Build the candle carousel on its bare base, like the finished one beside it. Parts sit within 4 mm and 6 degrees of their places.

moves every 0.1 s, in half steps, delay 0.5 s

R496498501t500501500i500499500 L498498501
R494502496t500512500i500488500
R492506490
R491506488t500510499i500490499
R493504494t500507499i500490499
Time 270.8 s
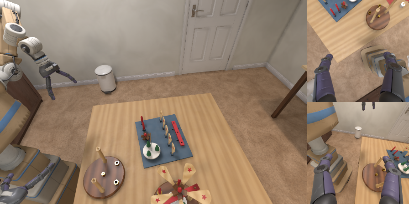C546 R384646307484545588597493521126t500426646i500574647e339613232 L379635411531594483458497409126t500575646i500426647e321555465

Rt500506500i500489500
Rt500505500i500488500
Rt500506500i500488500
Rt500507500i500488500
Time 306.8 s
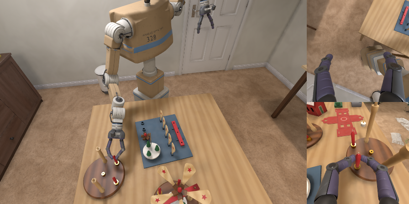C546 R442704348492558419400499509008t500488646i500512646e426659459 L592616543517594470417497444126t500575646i500426647e572537619

R499510503
R499512503
R498514501
R498510501500500500500
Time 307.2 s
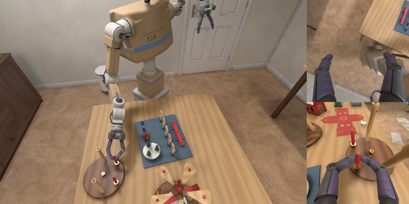C546 R442705347492558419400499509008t500488646i500513646e427659459 L592616543517594470417497444126t500575646i500426647e572537619

R499506503
hold
hold
hold
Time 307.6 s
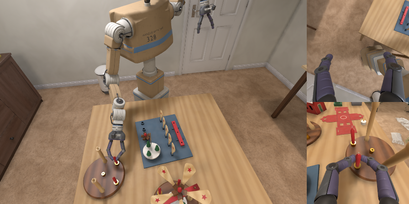C546 R442707348492558419400499509008t500488646i500513646e427660458 L592616543517594470417497444126t500575646i500426647e572537619

Rt500508497i500488496
Rt500500501i500499500
Rt500498500i500502500
Rt500496500i500504500
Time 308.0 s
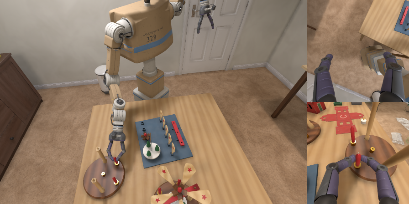C546 R442709348492558419400499509008t500488646i500513646e428660458 L592616543517594470417497444126t500575646i500426647e572537619

R500500500t500490499i500510499
Rt500489500i500510500
Rt500493500i500507500
hold
hold
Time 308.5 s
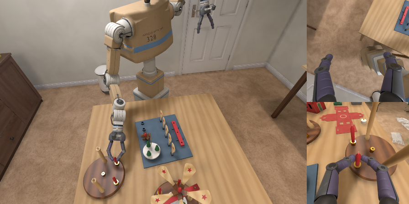C546 R442709348492558419400499509012t500486646i500515647e428660458 L592616543517594470417497444126t500575646i500426647e572537619

hold
hold
hold
R499496503
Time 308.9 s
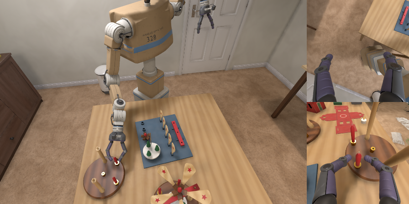C546 R442709348492558419400499509032t500476646i500524647e428660458 L592616543517594470417497444126t500575646i500426647e572537619

hold
R499496503
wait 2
R499486515t500505500i500495500
R505476530500498500500e480502525
R520464546500494500500t500501500i500499500e473502536
R539454556500486500500t500504499i500494498
R559452559500478500500t500501500i500499500
R573452556499474498500t500504499i500495499
R580454551499472498500t500506498i500492498e488500524
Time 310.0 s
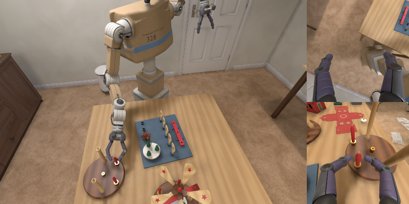C546 R442708349492558419400499509030t500477646i500523647e427660459 L592616543517594470417497444126t500575646i500426647e572537619

R584456547497470499500t500499501i500501501e488498513
R587458542497470499500t500497501
R587462537500470500500
R591468530500470500500
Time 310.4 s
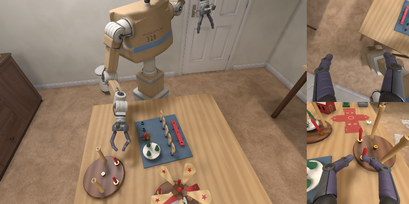C546 R451700359500558419400499499020t500481646i500518646e422660468 L592616543517594470417497444126t500575646i500426647e572537619

R584478519499472498500
R559494503501480497500
R535504491502486499500
R515504490
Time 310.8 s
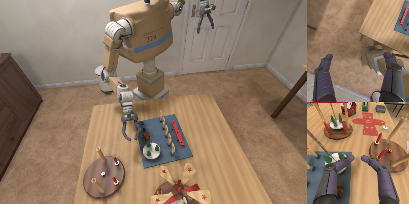C546 R469691369517557420402500479018t500482646i500517646e420661472 L592616543517594470417497444126t500575646i500426647e572537619

hold
hold
hold
Re491496493
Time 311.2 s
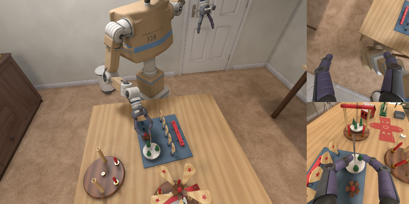C546 R486687373532558425408500461022t500481646i500519647e424661469 L592616543517594470417497444126t500575646i500426647e572537619

Re468484474
Re451472457
R498498501e447464445
Re450458442
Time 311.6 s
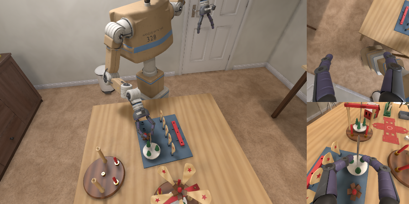C546 R488687372534558426409500458022t500481646i500519647e425661467 L592616543517594470417497444126t500575646i500426647e572537619

Re456454442
Re464452441
Re473454446
hold
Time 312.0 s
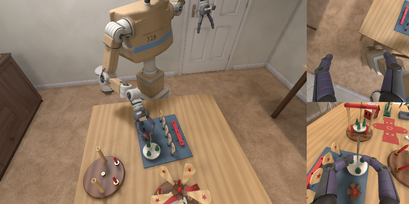C546 R488687372534558426409500458022t500481646i500519647e419658462 L592616543517594470417497444126t500575646i500426647e572537619

hold
hold
R504504494497498499500
R509512484
